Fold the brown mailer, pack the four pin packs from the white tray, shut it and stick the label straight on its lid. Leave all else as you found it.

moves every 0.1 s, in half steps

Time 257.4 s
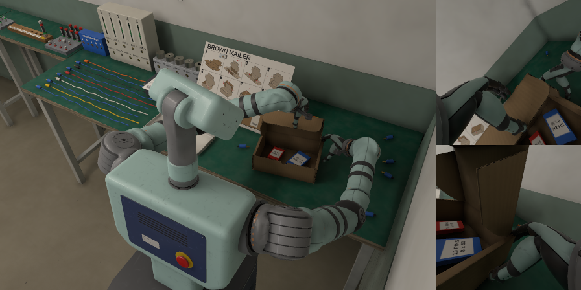C544 R587746487450585519502479598068t513499604i517579605m503580605e577713391 L561704484507599509447512416059t513497605i518425605m504425605e475689470

L487528476t501497500
L489530478t500498500i500501500
L491534481t500493500i500506500m499502500
L491536484504500499500t499490500i500508500m500503500
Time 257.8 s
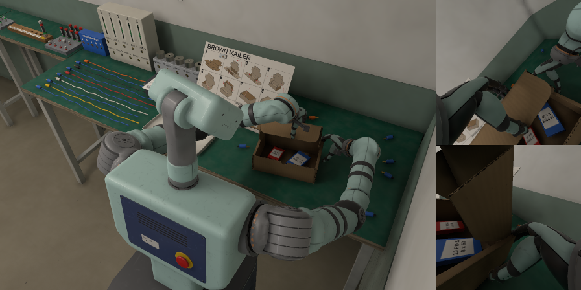C544 R587746487450585519502479598068t513499604i517580605m503580605e577713391 L559711479507599510447512416063t513500604i518424605m504425605e473694469

L491538487509500495500t500487501
L493538492510500494500t499485501
Ri501499500 L496538498509502495500t499483501i500508501
L497538503507500496500t499481500i500509501m500503500
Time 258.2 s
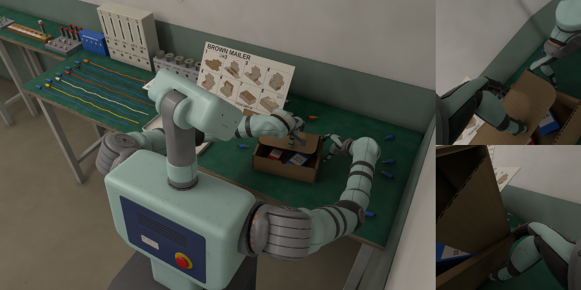C544 R587746487450585519502479598068t513499604i517580605m503580605e577713391 L558719477512598517447521418055t513495605i518428605m504427605e470700469

L498530501507500496500t500493500i500503500m500501500e490510504
L495530497509500495500t500496500m500502500e488510505
L493530495510500494500
L493530495515500490500t500497500i500501500
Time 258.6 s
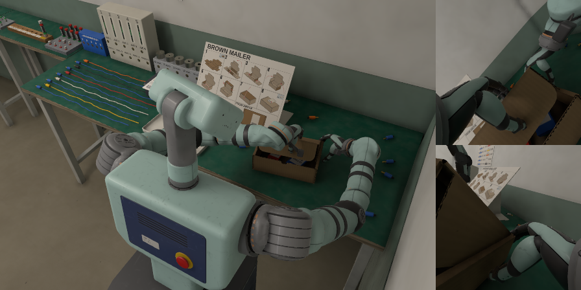C544 R587746487450585519502479598068t513499604i518580605m503580605e578713391 L558725477516596524448529419052t514494605i518430605m504429605e468703469

L493532492521500487500t499498500i500500501m500499500
L491530489524500485500t499498500i500499500
L491526489522500486500t499498500i500499500
L493516492515500490500t499498500
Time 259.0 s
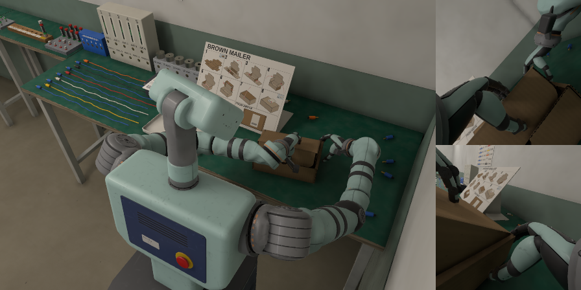C544 R587746487450585519502479598068t513499604i518580605m503580605e578713391 L557732475525589539452546425055t514496605i518429605m504428605e464709468

Lt499499500
hold
hold
Lm500499500
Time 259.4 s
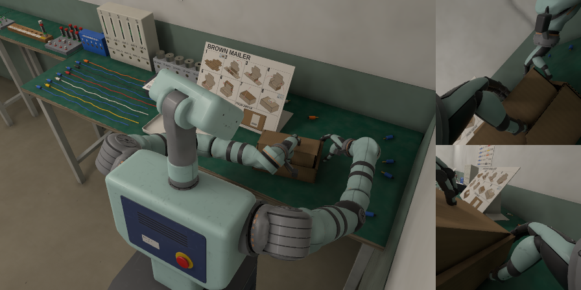C544 R587746487450585519502479598068t513499604i518580605m503580605e578713391 L557733475527587541453549426056t514497605i518428605m504428605e464710468

L493496495
L483494480501500502500t499498500
L477496470498500501500e493512495
L480502465494500502500t500501500i500498500m500498500
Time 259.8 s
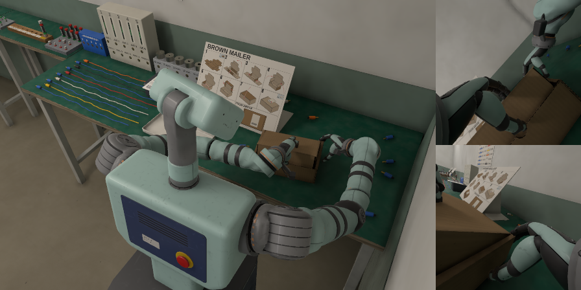C544 R587746487450585519502479598068t513499604i518579605m503580605e578713391 L553733471526588540453548426057t513495605i518426605m504426605e463712467

L485508468491500505500t500501500i500498500m499498500
L489512472487500509500
L490514479482500513500
L493516485478500514500i500502500
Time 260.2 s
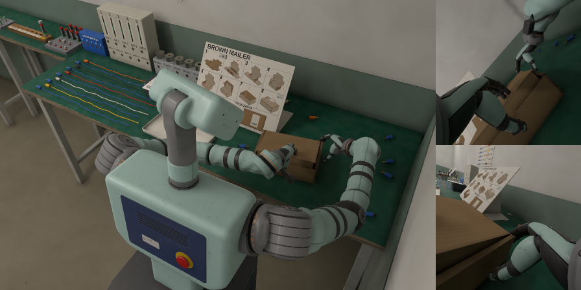C544 R587746487450585519502479598068t513499604i518579605m503580605e578713391 L551736465519594529450535421060t513496605i518423605m503423605e463715463

L495518491478500514500
L496520495481500511500e506496500
L497516500487500509500m501502500
L498506501m501503500
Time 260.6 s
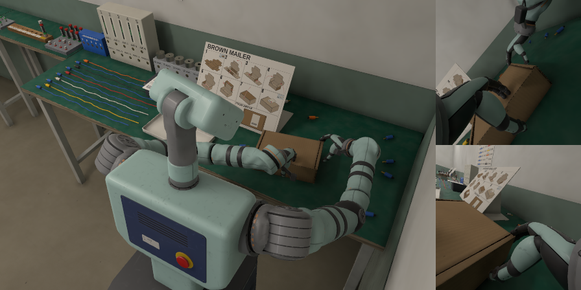C544 R587746487450585519502479598068t513499604i518579605m503580605e578714391 L551740464511598518447521418059t513496605i518425605m503424605e464716462

hold
hold
R514466498 L497474500
R526436499500504497500 L494450502m500503501
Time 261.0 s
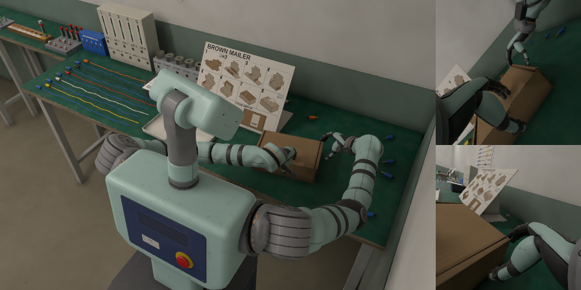C544 R590741487450585519502479598068t513499604i518579605m503580605e579712391 L551737464511598518447521418058t513496605i518425605m504426605e464715462

R509428508503512492500 L482448510m500500501
R486432520504520486500 L469458519m500499500
R466450540505524485500 L459472526e469498525
R452470555507526483500t500504500i500497500m500497500 L454484529502500499500e460498527
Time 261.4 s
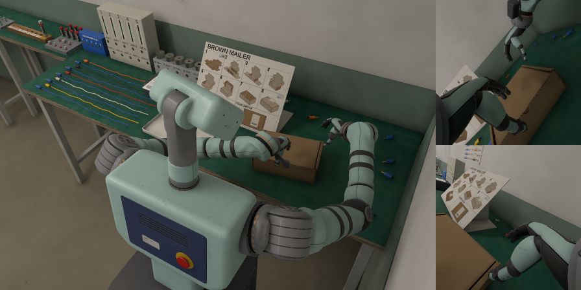C544 R587730494463588529515475596068t513499604i518579605m504580605e581710390 L544729469512598518447521418059t513496605i518425605m504425605e461715465

R444476557507526483500t500510500i500491500m500491500 L451490532e456502525
R440474544507526483500t500513500i500487500m500488500 L451492532
R437468507507526483500t500513500i500488500m500488500 L453492531
R440460470507524483500t500512500i500488500m500488500 L453490531
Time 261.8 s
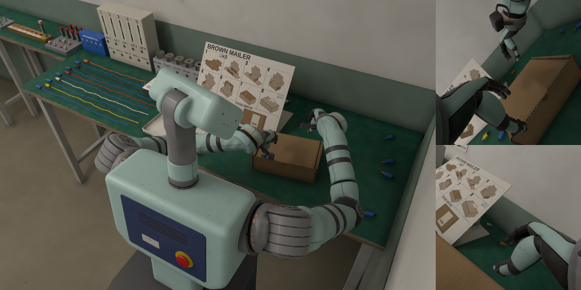C544 R574724500481591538530468590040t513513604i518565605m504566605e577713392 L534728476512598518447522418059t513496605i518425605m504425605e450716470

R451462444507526483500t500510500i500489500m500488500e481542472 L454488529502500499500
R465468432505526485500t500508500i500495500m500495500e480546467 L454490529
R488476431505526485500t500502500i500496500m500495500 L453492531
R511490440504526483500t500503500 L454494532e449488521
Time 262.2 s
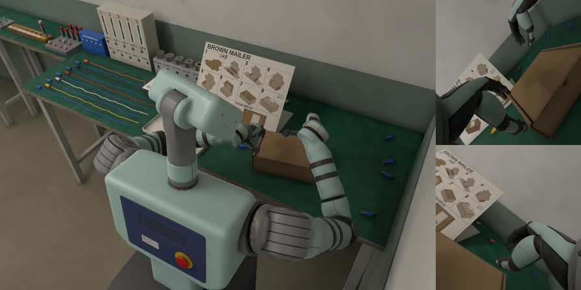C544 R570718486501589545543459580024t513521604i518557605m504557605e573722385 L523727483513597519447523418059t513496605i518425605m504425605e439716474

R539510466504526483500i500497500m500499500 L455490531
R557524490502524485500t501509498i499494498m500497499 L457490527
R540520497502514490500t500501500i500499500m500499500 L473494518502500499500
Ri500501500
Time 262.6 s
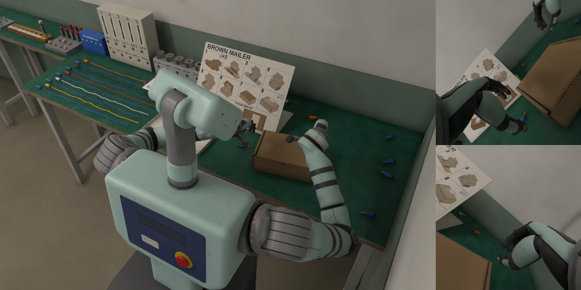C544 R579721484515587546549453573015t513526604i518553604m504555605e572726380 L517725488514597519447523418059t513496605i518425605m504425605e430714477

L499498498501500502500
hold
hold
L499496498
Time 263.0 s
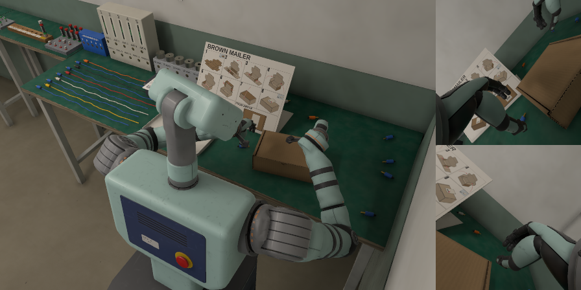C544 R579721484515587546550453573019t513523604i518555605m504555605e572726380 L517726488513597519447523418059t513496605i518425605m504425605e430714477

B500502501
B501508505
R497496500 B503516510
B504524514
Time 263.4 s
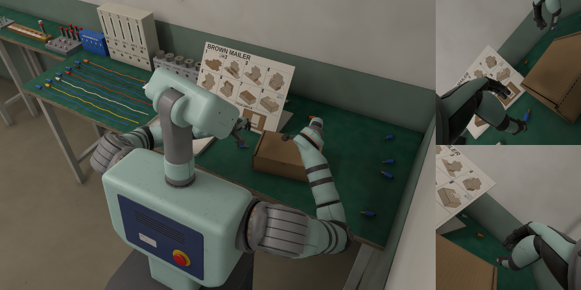C544 R573721489514587547548453574019t513523604i518555605m504555605e569726384 L511725492512597520449523417059t513496605i518425605m504425605e425714479

B505533519
B506540524
B507547528
B508553532
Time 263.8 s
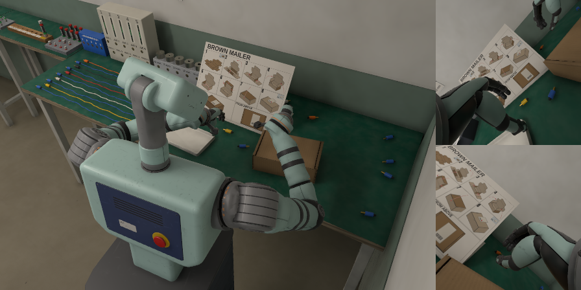C544 R548721509510587547542453578019t513523604i518555605m504555605e554726402 L486725508511597521455523414059t513496605i518425605m504425605e404714487

B509558535
B509562537
B509565539
B509567540
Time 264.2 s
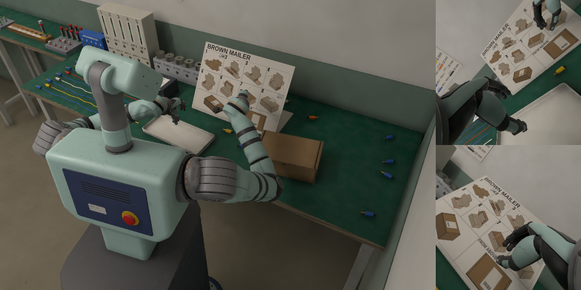C544 R509721535505587548533453582019t513523604i518555605m504555605e529726429 L447726526508597522466523409059t513496605i518425605m504425605e369714496

B509567541
B509568541
B509567540
B509563538
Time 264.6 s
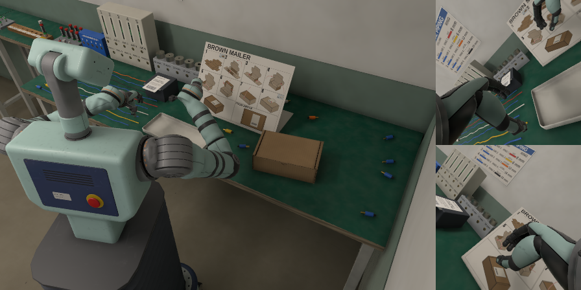C544 R463721557499588548522453586019t513523604i518555605m504555605e497726454 L403726541506597522477523405059t513496605i518425605m504425605e330714501

B509560536
B508556533
B507550530
R502496496500500500500 B506544527
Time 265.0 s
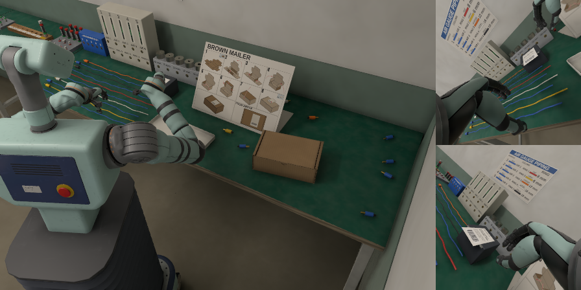C544 R425721571494588548513453587019t513523604i518555605m504555605e468726472 L367726548504597523487523404059t513496605i518425605m504425605e297714501

R505496496 B506537522
B505529517
B503521513
B502513508
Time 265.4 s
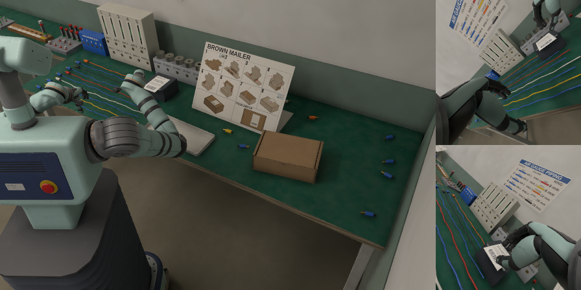C544 R406721576492588547509453588019t513523604i518555605m504555605e451726481 L349726551503597523492523403059t513496605i518425605m504425605e280714500

hold
hold
R503496497502502499500 L503496497 B500500500
R490492495506512495500 L493492492
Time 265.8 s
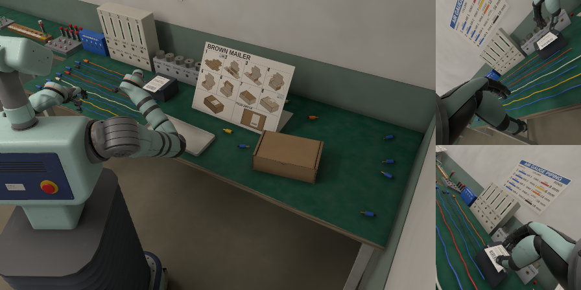C544 R406721576493587549510452587019t513523604i518555605m504555605e449726482 L349725550502597523492523403059t513496605i518425605m504425605e278714500

R476486491513524491500 L484490488502502499500
R474482488516528488500 L481490485504502499500
R477482488516530488500 L484488485
R480484489516530488500 L487488485502502499500
